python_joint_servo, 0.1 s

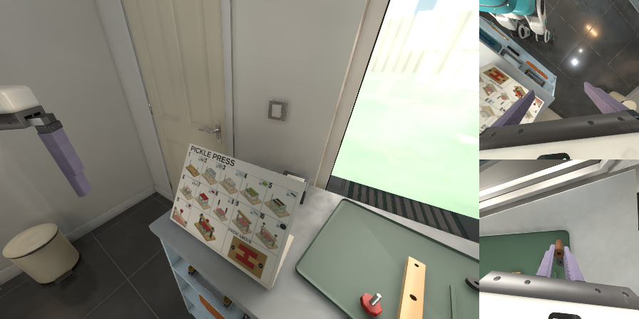R joints 89 74 -92 44 -88 88 27, 405 -701 82, 0 0 -100, -84 -55 0, 22. L joints 148 66 -116 104 -61 111 -124, 361 356 331, 0 0 -100, -29 96 0, 128. Torso joints 390. Base. Camera 160 3 524, 86 3 -51, 3 -100 0
right.servo_j([1.549, 1.294, -1.601, 0.776, -1.540, 1.528, 0.476])
right.gripper.move(0.022)
left.servo_j([2.577, 1.143, -2.020, 1.819, -1.066, 1.938, -2.168])
left.gripper.move(0.128)
torso.move(0.390)
base.move(0.000, 0.000, 0.000)

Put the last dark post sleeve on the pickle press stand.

right.servo_j([1.608, 1.295, -1.585, 0.819, -1.580, 1.590, 0.474])
right.gripper.move(0.016)
left.servo_j([2.577, 1.144, -2.020, 1.819, -1.066, 1.938, -2.169])
